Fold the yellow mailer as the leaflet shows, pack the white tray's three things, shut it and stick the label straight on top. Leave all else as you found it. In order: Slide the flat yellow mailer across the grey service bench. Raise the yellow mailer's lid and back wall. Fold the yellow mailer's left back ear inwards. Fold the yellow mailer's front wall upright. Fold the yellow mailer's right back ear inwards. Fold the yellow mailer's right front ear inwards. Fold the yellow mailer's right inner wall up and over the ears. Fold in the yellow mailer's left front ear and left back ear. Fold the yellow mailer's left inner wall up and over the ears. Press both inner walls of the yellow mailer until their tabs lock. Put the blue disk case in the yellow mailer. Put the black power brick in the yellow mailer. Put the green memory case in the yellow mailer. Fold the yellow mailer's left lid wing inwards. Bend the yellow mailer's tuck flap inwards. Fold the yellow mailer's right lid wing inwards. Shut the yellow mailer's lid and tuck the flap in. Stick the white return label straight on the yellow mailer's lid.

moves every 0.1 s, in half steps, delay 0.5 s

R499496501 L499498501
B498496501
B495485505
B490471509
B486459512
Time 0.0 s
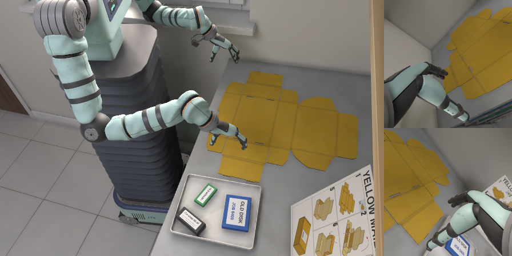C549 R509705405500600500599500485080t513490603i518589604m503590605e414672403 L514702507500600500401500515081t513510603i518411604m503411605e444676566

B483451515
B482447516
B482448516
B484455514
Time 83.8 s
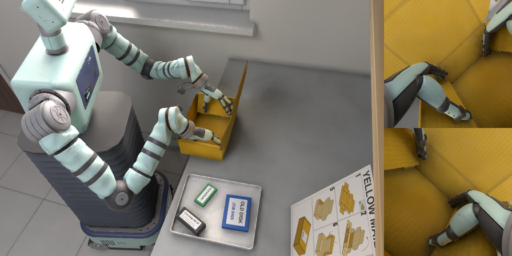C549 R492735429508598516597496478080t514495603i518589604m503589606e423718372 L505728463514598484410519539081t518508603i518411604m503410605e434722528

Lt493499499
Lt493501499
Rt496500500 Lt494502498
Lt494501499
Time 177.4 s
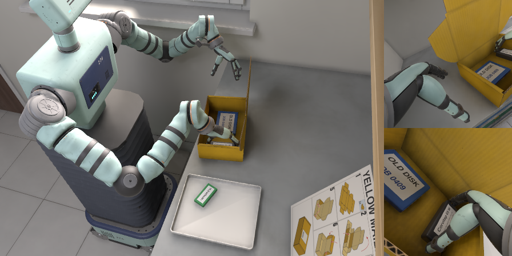C549 R506732425500600500598500482080t513484601i518592603m503591605e434700373 L514710493485591461407500536081t513510603i518411604m504410605e450717550

hold
R499484499t500501500
R499458499
R496430499
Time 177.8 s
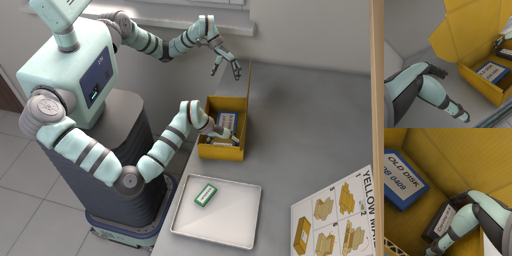C549 R506732425500600500598500482080t513482599i518598600m503596601e434700373 L514710493485591461407500536081t513510603i518411604m504410605e450717550

R496408499
R491412481500496500500e516460480
R480438451500484500500
R469464425500476500500
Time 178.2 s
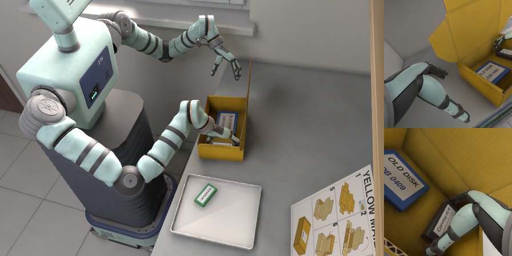C549 R507730425500600500598500482080t513483599i517595602m503596601e435699373 L514710493485591461407500536081t513510603i518411604m504410605e450717550

R464484407500470500500
R461496401500468500500
R461498401500466500500
R464500412500466503500e427502443
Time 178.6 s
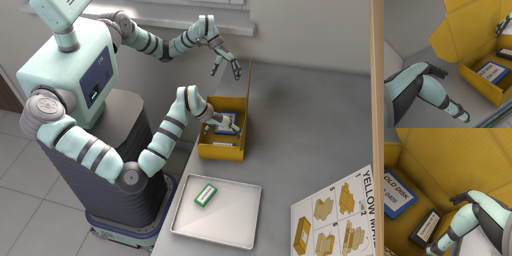C549 R505713422500600500599500485080t513483599i517595602m503596601e436692367 L514710493485591460407500536081t513510603i518411604m504410605e451717550

R470502429500464503500
R478504447500464500500
R484506458499464499500
R487508467500462500500
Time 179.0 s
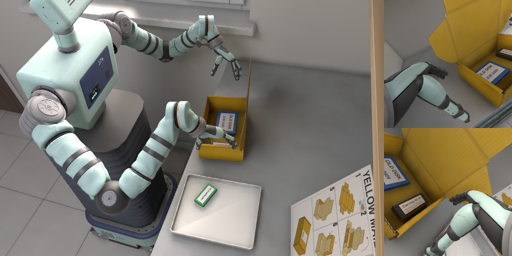C549 R498710402501600500600499508080t513483599i517595602m503596601e421691349 L514710493485591461407500536081t513510603i518411604m504410605e451717550

R489508474499462501500
R489508479499464501500
R491508481500464500500
R492508482500464500500
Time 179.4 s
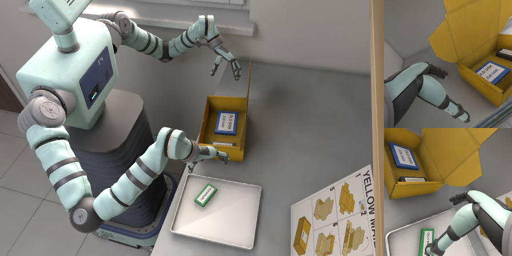C549 R492711387501600500594499535080t513483599i517595602m503596601e410691343 L514710493485591461407500536081t513510603i518411604m504410605e451717550

R491508483500464500500
R492506488500472500500
R497502494500486500500
Ri500502498
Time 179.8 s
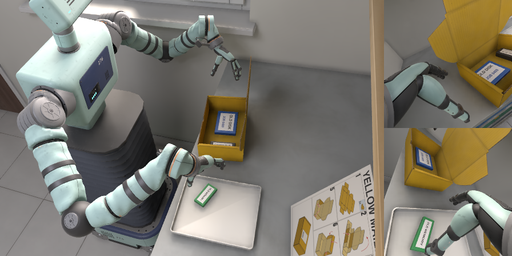C549 R490713381500600500580500560080t513483599i517595602m503596601e407691341 L514710493485591461407500536081t513510603i518411604m504410605e451717550

R497496500
hold
R497512500i500498500
R497536500t500504502i500495502m500498501e496528513
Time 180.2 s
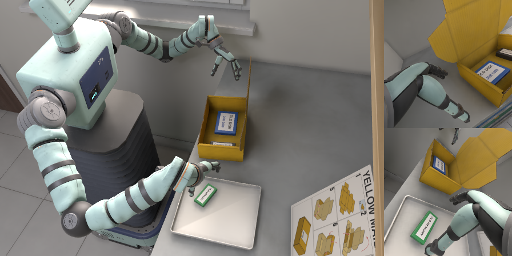C549 R489716378500600501564499577080t513483599i517595602m503596601e408691342 L514710493485591461407500536081t513510603i518411604m504410605e451717550

R499554499t500501501i501500499e494538519
R499564499t500502501i501500499m500499500
R499560501499500499500i500504498m500499501
R499548501i500504498m500499501
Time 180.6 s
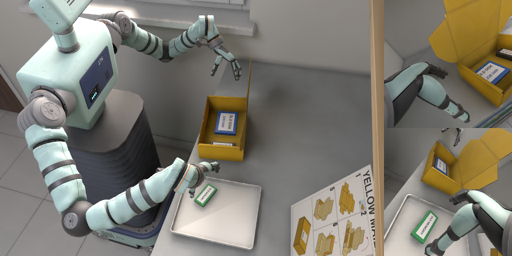C549 R489717378500600500564500577080t513483599i517593602m503596601e408692342 L514710493485591461407500536081t513510603i518411604m504410605e451717550

R497528500
R497510500
hold
hold
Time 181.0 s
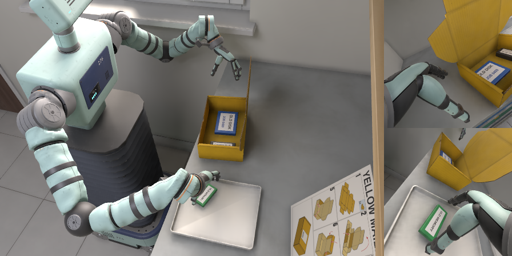C549 R489730377500600500564500577080t513486601i518588604m503595602e405700346 L514710493485591461407500536081t513510603i518411604m504410605e451717550

hold
Rt500503502i500494501m500495502
Ri500494501
Rt500503502i500495501m500495502
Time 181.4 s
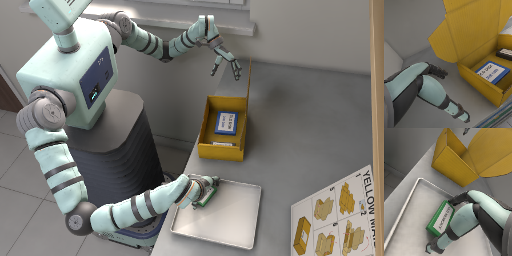C549 R489735378500600500564500577080t513486601i517589604m503594603e405702347 L514710493485591461407500536081t513510603i518411604m504410605e451717550

Rt500503502i500500499m500496501
Rt500504501m500494500
Rt501500500i501507498
Rm500495500
Rt500499500m500495500
Rm500495500
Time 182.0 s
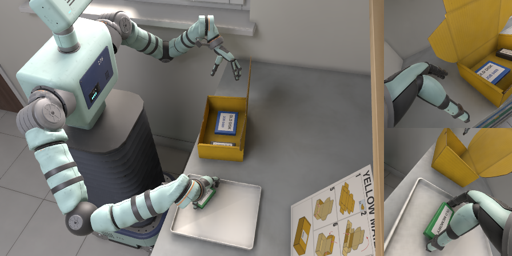C549 R489734378500600500564500577080t513488603i517580607m503588605e405702347 L514710493485591461407500536081t513510603i518411604m504410605e451717550

Rm500495500
Ri500503499m500495500
Rm500495500
Rt500506502i500501500m500499500
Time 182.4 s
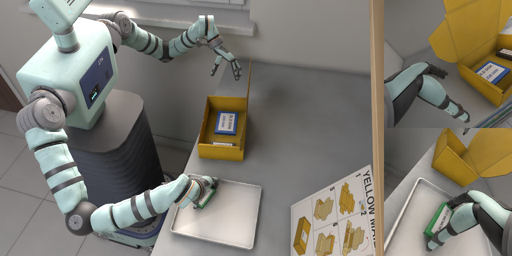C549 R489734378500600500564500577080t514489603i518583606m503582605e405702347 L514710493485591461407500536081t513510603i518411604m504410605e451717550

Rt500513504i500496501m500499500
Rt500519504i499492502m500496500
Ri499492502m500493500
Rt499516503i500492501m500488499
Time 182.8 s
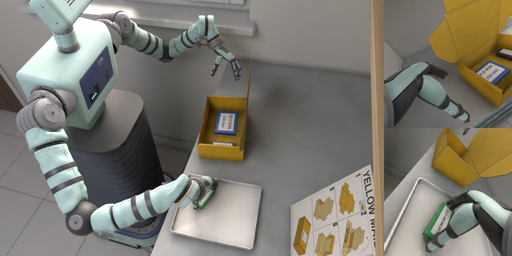C549 R489735378500600500564500577080t513487602i518584606m503577605e405702347 L514710493485591461407500536081t513510603i518411604m504410605e451717550

Rt499515503
hold
Ri500495501
hold
